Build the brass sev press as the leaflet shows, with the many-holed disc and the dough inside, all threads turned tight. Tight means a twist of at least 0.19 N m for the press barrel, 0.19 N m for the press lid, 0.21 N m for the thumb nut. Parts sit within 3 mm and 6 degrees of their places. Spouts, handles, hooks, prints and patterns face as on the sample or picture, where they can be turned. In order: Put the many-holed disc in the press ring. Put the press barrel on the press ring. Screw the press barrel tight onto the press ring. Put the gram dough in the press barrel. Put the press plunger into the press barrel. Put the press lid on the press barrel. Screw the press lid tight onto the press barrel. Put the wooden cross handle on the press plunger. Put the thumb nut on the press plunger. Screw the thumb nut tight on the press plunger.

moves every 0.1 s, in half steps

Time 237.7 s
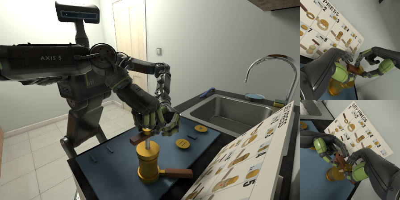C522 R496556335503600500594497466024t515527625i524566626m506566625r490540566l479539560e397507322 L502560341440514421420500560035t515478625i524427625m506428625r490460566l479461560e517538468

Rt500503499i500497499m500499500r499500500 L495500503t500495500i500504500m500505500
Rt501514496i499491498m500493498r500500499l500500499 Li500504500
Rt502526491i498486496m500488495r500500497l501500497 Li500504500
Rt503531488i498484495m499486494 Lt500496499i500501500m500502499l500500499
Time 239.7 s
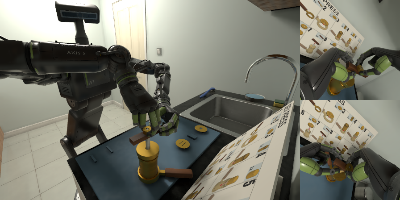C522 R497556336503600497562496422018t514530624i524562625m506564624r490542556l478542551e408503325 L501560341440514421420500560026t515474625i524433625m507433626r490460566l479461559e517538467

R500498502498528500500t507536484
R500498502498532500500e532488515
R500500502500530500500 Lm499502499
hold
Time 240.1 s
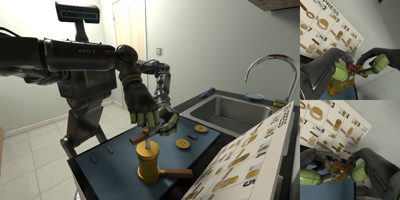C522 R497556336502600496545496411018t513530624i524562625m507564624r490542556l478542551e413501327 L501560341440514421420500560026t515474625i524433625m506432626r490460566l479461559e517538467

hold
R498498500500518500500 Lm500503499
R499498502500530500500t510536484m499484493r500501500
R500498502498522500500
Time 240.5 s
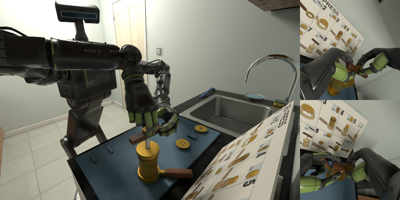C522 R497556336502600496533496406018t513530624i524562625m507564624r490543556l478542551e416501329 L501560341440514421420500560026t515474625i524433625m506432625r490460566l479461559e517538467

hold
hold
R498500500500502500500 Lm500504499
hold
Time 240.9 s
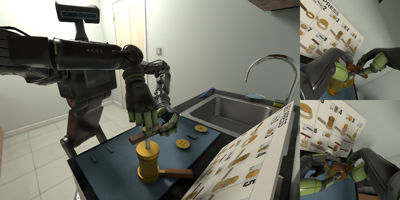C522 R497556336502600496532496405018t513530624i524562625m506564624r490543556l478542551e417500329 L501560341440514421420500560026t515474625i524433625m506432626r490460566l479461559e517538467

Rt508528489i497488496m499488495
R499498502t503510498i499496499m500496499 Li500502500
Rt500499500i500501500m500501500 Lm500505498
R499496502t500497500i501503500m500503500
R499496502500498500500t501496500i500505500m500505500
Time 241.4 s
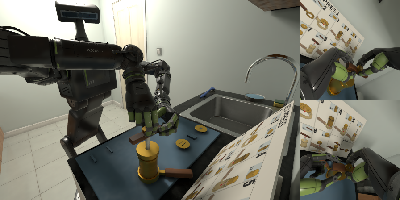C522 R497556336501600496531496405024t512526624i524564625m506566625r490543556l478542551e417500329 L501560341440514421420500560024t515474625i524434625m506435625r490460566l479461559e517538467

R499494504500482500500t502492500i500510500m500510500r500498503l500498504 Li499500500
R499494502502462500500t503492500m500506501r500499503l500499503 Li500499500
R498496500504436501500t502496500i500505500r500498506l501498506e445510476 Lm500501500
R499496502505412503500t501500500r500499504l501500503 Lm499500500
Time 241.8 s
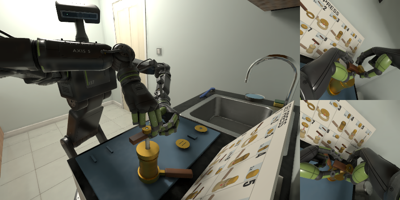C522 R497556336501600498556498417039t515519624i524573625m506573625r490542559l478540554e410502326 L501560341440514421420500560024t515474625i524434625m506436624r490460566l479461559e517538467

R499494502502404501500l500500503 L499496502
R498494500502406501500r500500502l500500502e444524480 Lm500499500
R500496502502440500500r500500502
R501496504501476498500r500500502 Lm501498501
